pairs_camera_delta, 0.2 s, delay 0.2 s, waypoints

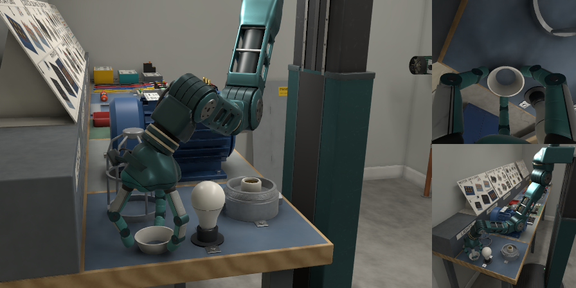R -108 155 788, -2 96 27, 92 -9 39, 68, tips 0 -41 152, 37 21 153, -37 22 153. Base. Camera 387, 2 -96 -27

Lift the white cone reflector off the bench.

position x=+0 y=-1 z=+0 rotation rx=+0.0 ry=+1.0 rz=+0.3 grip=-19 thumb thumb_x=+0 thumb_y=+4 thumb_z=-1 index index_x=-5 index_y=-3 index_z=-1 middle middle_x=+4 middle_y=-2 middle_z=-1 | base forward=+0 left=+0 turn_left=+0.0
